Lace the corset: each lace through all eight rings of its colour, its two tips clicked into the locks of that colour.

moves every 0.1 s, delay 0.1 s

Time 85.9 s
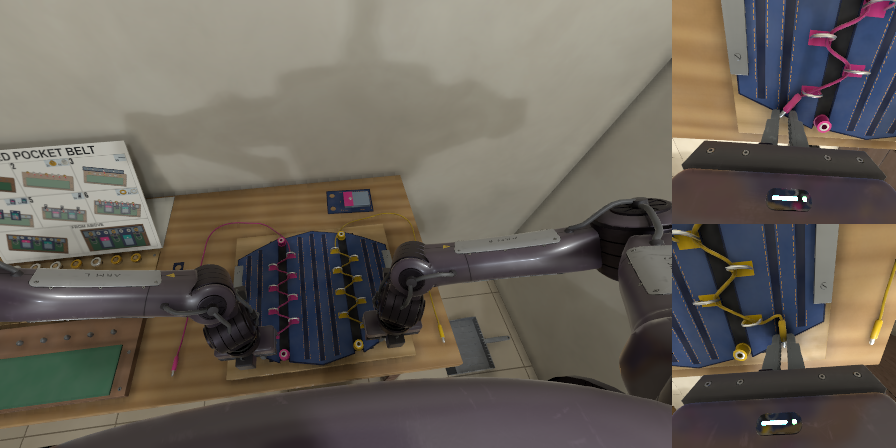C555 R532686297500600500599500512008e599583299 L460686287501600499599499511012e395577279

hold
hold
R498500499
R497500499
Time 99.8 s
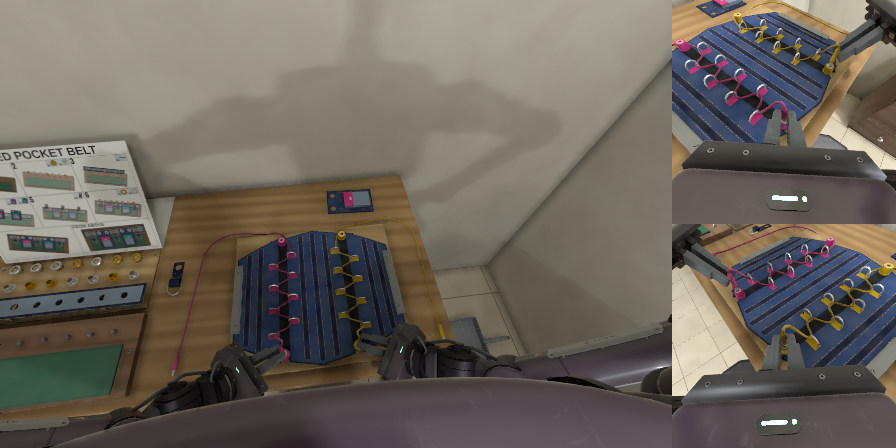C555 R517677293430561537547500588008e621583274 L474677287559561553567500425008e379582244

R502509498499500498500 L499509498
R503510498 L498510497498500502500
R503512498499500497500 L497510497
R504513498498500496500 L497511496498500503500
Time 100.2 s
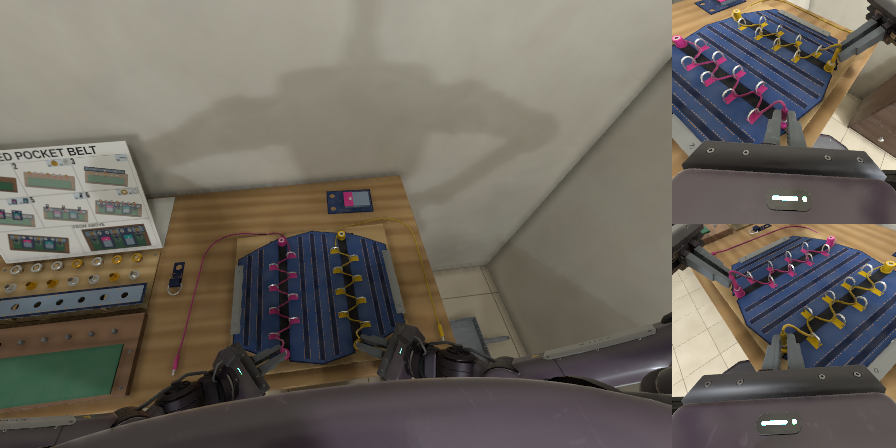C555 R517679293429560537547500588008e620584275 L474679288559562553567500426008e380583245

R504511498
L496509497497500503500
hold
R504509498498500496500
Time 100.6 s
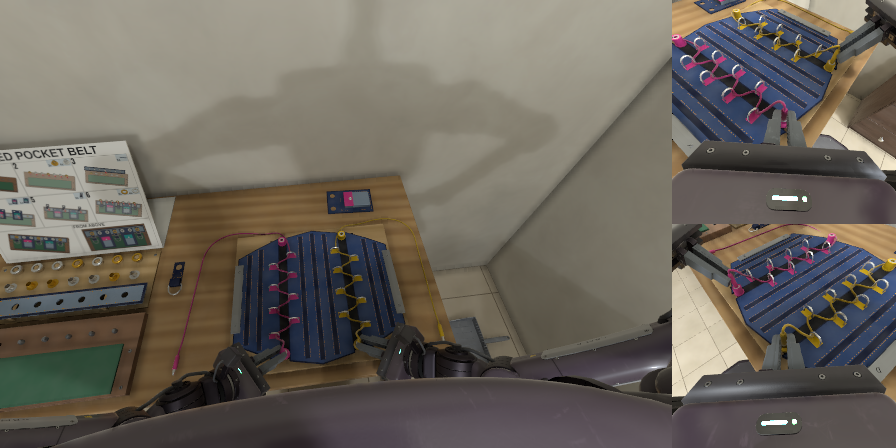C555 R517679293430561537547500588008e620585275 L474679288559561553567500426008e380584246

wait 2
R503506498499500497500 L497506498498500502500
R502503499499500498500 L498503498499500501500
R501500499499500499500 L499500499500500501500
R500498500500500499500 L499498499
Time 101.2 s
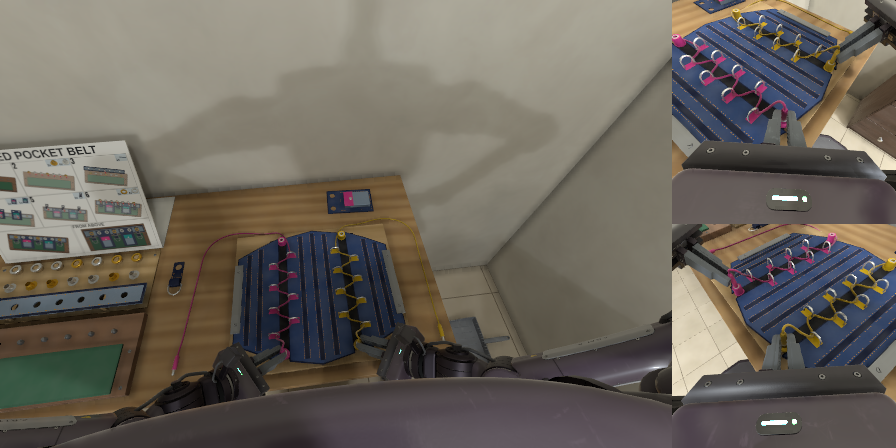C555 R517679293430561537547501588008e620585275 L474679287559561553567500425008e380583245

hold
hold
L500499498
hold
hold
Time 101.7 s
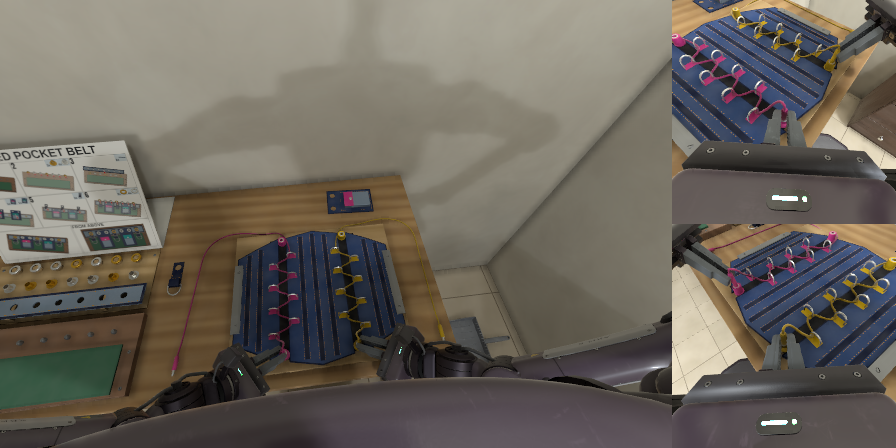C555 R517679292430562536546500589008e620584274 L474679287559562552567500425008e380583244

hold
L500499499
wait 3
R500498500501501501518 L500499499500500500518
hold
hold
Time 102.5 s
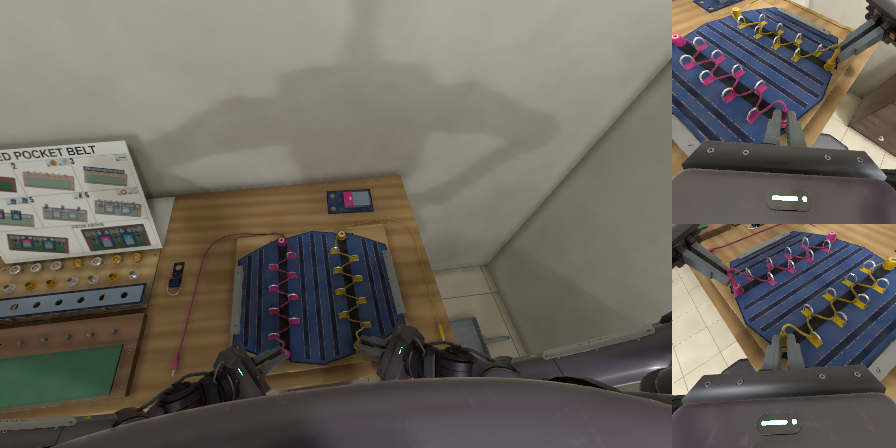C555 R517679292430562537547500588008e620584274 L474679287558562552567500426008e380583244

hold
hold
hold
R504499496 L498498497
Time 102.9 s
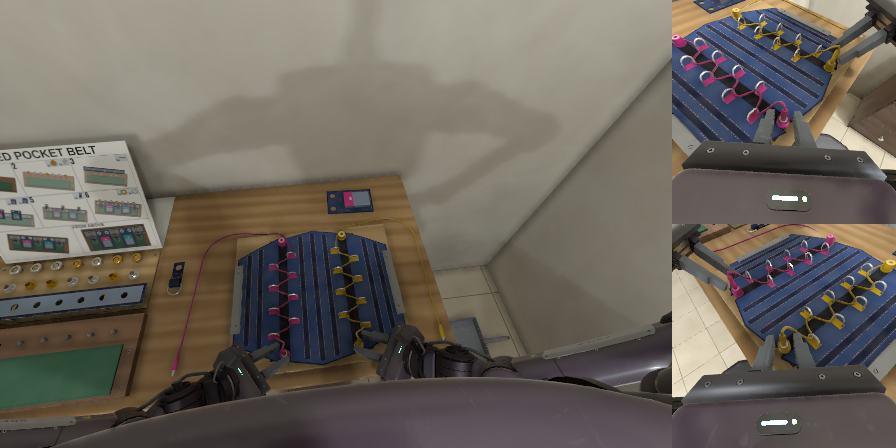C555 R517679293430561537547500588026e620584274 L474679287558562552567500426026e380583244

R512490491498500499500 L490489490499499500500
R522483488496502497500 L479482484496498502500
R529487494492505495500 L469486485491496504500
R531495501489506493500 L464494491487494506500
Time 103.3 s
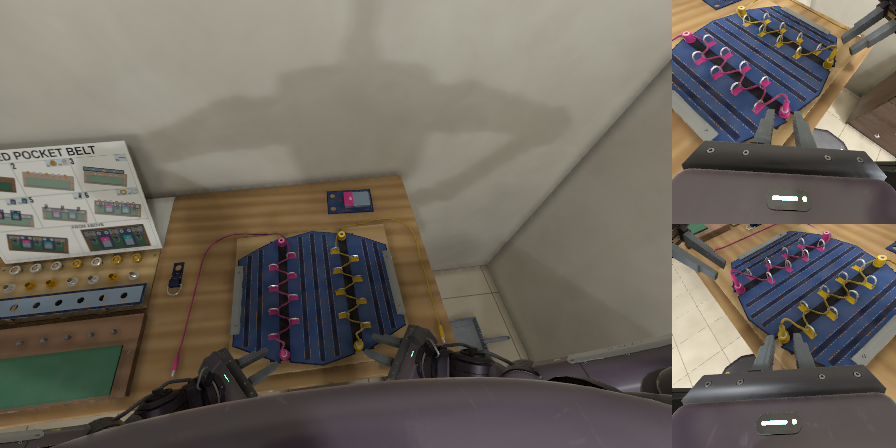C555 R524674290433565536549503587026e624579270 L468674283556566551568498427026e377577239

R527499505487507491500 L466498497485493507500
R522500505486508491500 L472499499484493507500
R518499504486508491500 L477500500484493507500
R516498503486507491500 L479499500484493507500
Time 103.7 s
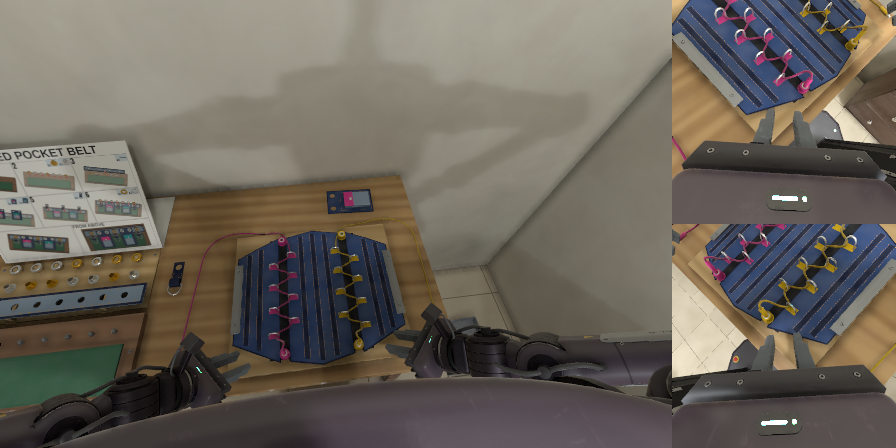C555 R536673292448581527561513578026e630567265 L453673282542583537577489438026e373564231

R515499503487507491500 L480498500484493507500
R514499502487507491500 L481498500484493507500
R513499502486507491500 L481499500484493507500
R513498503486508491500 L481499500484493507500
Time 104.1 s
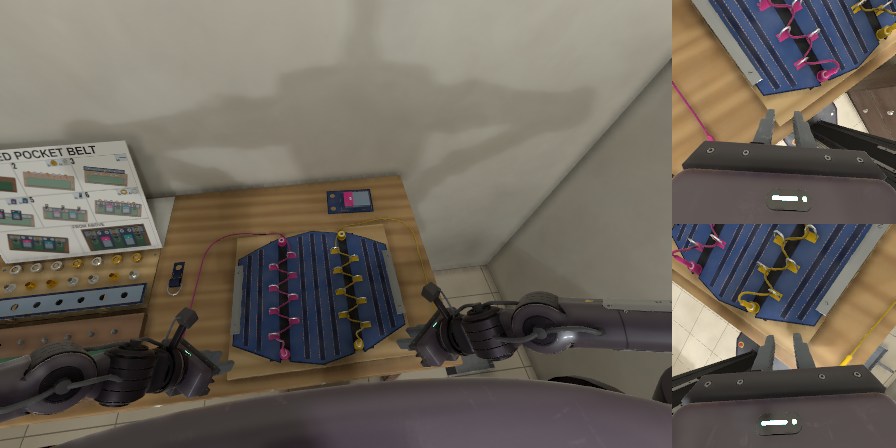C555 R542673294460590516570519569026e630565266 L445672282531592522584484448026e373562232

R513498504487508491500 L481499500483493507500
R514499503486507491500 L481499500483493507500
R515499503486507490500e490501524 L480499500484493507500
R515499503486508490500 L478499500484493507500e505503527
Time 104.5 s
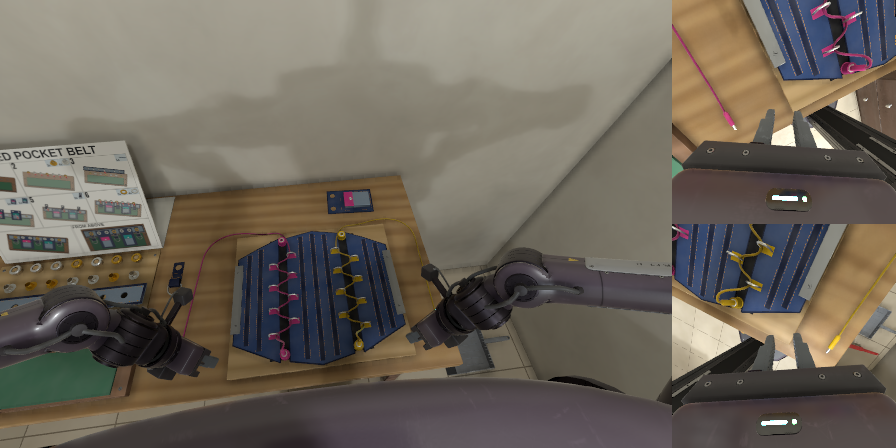C555 R548672295474596501580522556026e627566272 L436672283520598502591482462026e374564239

R516500503487508491500 L475501499484493507500
R518501503487507491500 L474504499484493507500
R519503504486507491500 L474507499484493507500
R519505505486508491500 L474509500484493508500
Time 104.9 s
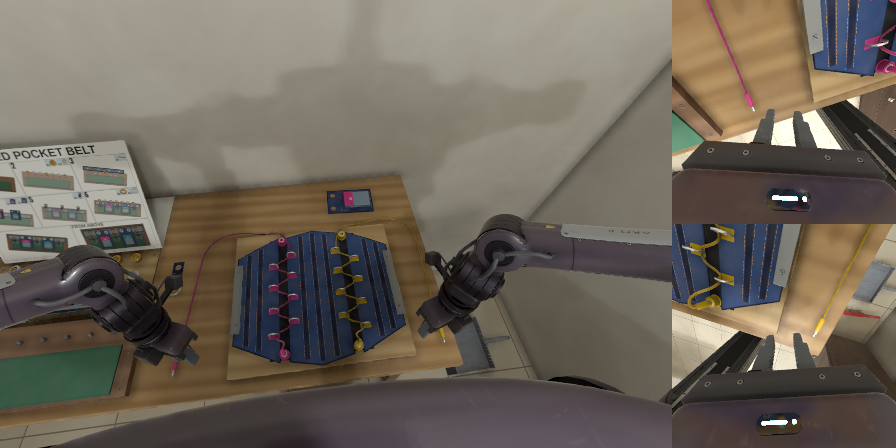C555 R556673298488597481590519540026e622567283 L424673283510597476597485479026e377566252

R520507505487508491500 L476512500484493507500
R519509505487507491500 L480514499484493507500e518509536
R517512504486507491500 L484516499484493507500e523507541
R515514503486507491500 L488517500485493507500e528508543
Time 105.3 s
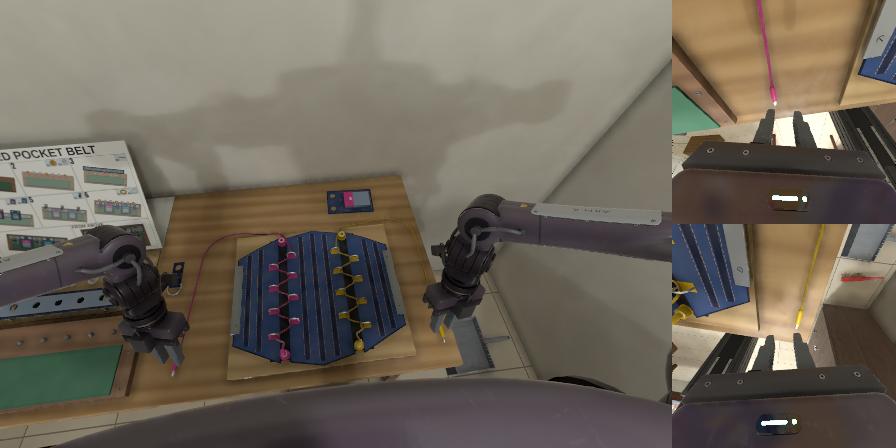C555 R564676300496593464595514527026e617569289 L416679283504590457599491491026e382569262

R511515502487507491500e470510526 L494517500487494506500e529511538
R507516501487507491500e466509527 L498516500490496505500e529513531
R504516501489506492500e465510524 L500515499493497504500e525514522
R501515500492505494500e468510519 L500512499496498503500
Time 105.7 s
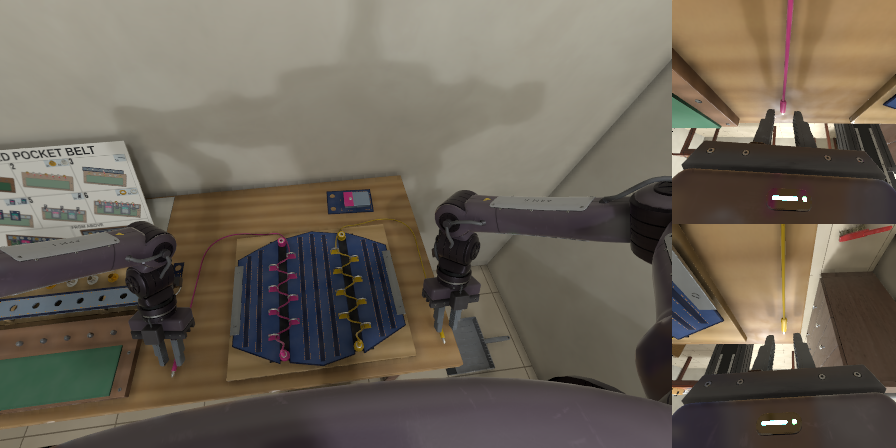C555 R568683301503584445599505514026e605574299 L413686283501581441600498500026e393574277

R500514499495504495500e474511513 L500506498498499501500
R500511499496502497500
R500506499498501499500
hold
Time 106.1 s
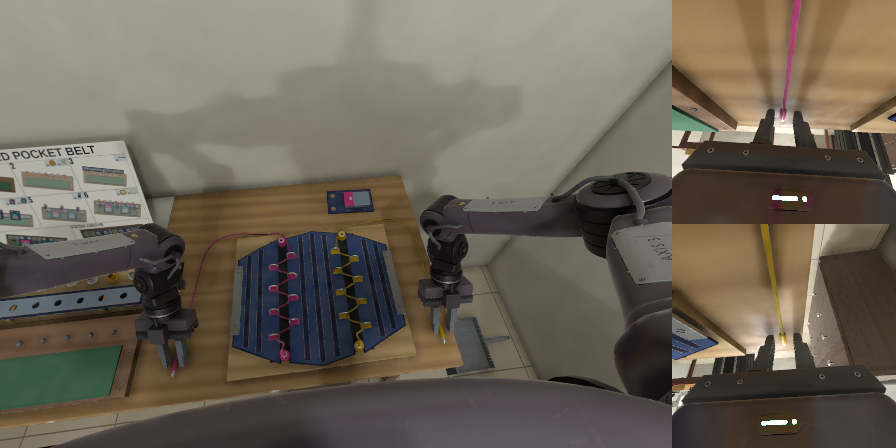C555 R568689301505579438600500509026e594578304 L413689283501579438600500502026e398577281

hold
R500499499
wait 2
R500499498
hold
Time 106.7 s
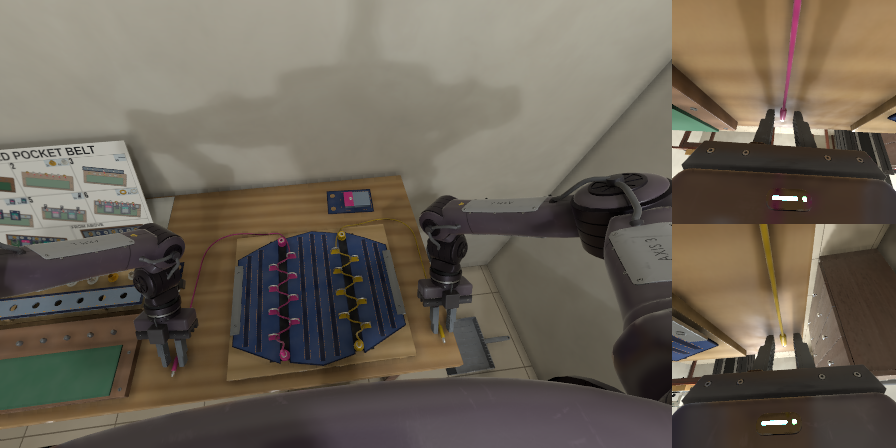C555 R568689301505579439600500509026e594578305 L413689283501579439600500502026e398577281

R500499498
hold
hold
R500499499500500500474 L501500499500500500474
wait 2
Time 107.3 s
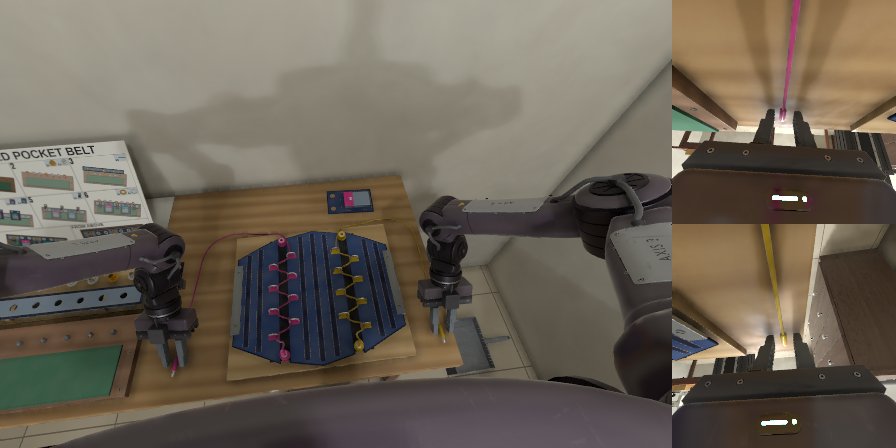C555 R568689301505579439600500509026e594578305 L413689283501579439600500502026e398577281

L500499499
hold
hold
hold
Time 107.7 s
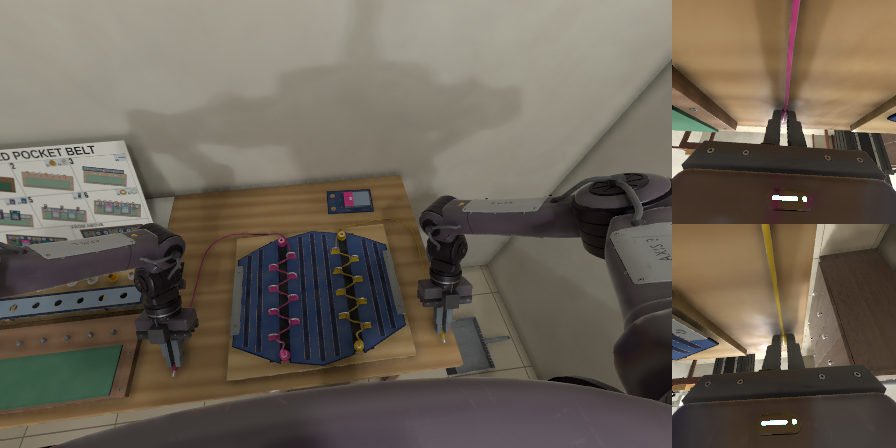C555 R568689301505579439600500509008e594578305 L413689283501579439600500502008e398577281

hold
R500498499501499500500 L500497499501501500500
R499491500505497503500 L501490500505502498500
R497483502509495506500 L503483502510504496500
R494479505512494508500 L506480506513506494500
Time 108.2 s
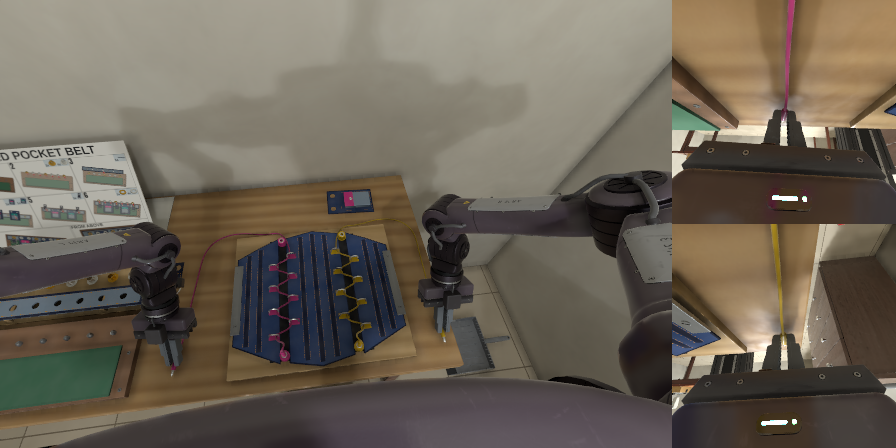C555 R567685301504583444599504513008e600574302 L414685283501583445600497498008e392572276

R491480509513493509500 L508481511514507493500
R488482517513492509500 L509482520515507493500
R485483525514492509500 L511483528515506493500
R482484532514492510500 L512485535515506493500
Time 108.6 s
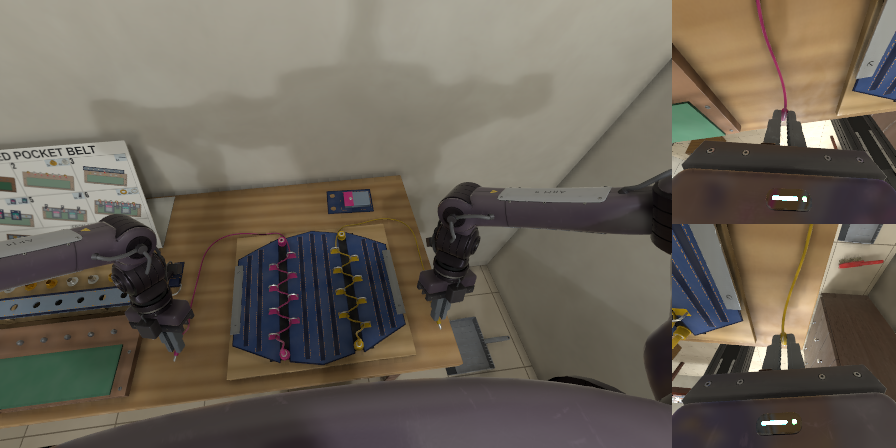C555 R562677310498593463596513526008e608567298 L417677293506593464598488486008e384565269

R480485536514492510500 L514486539515507493500e497491497
R479487537514492509500 L515487541516507494500e500490503
R478488538514492509500e497493504 L516488542516507494500e501494504
R478489537514492509500e497494504 L517489542515507493500
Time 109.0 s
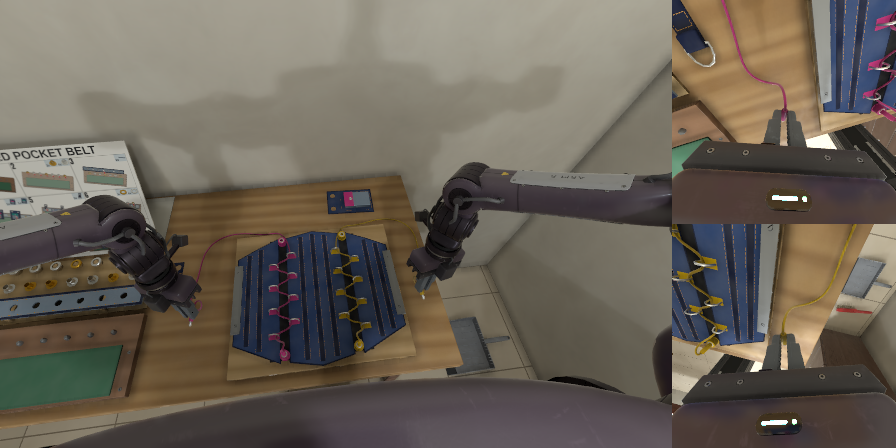C555 R554672324489597480590519540008e610564297 L423672308512598483595484474008e383561268

R478491535514493509500e498498502 L518491540515506493500
R478494532514493510500e499500501 L518494536516506493500
R478496529514492510500 L519496533516507493500
R478497526515492510500 L520497531516507494500
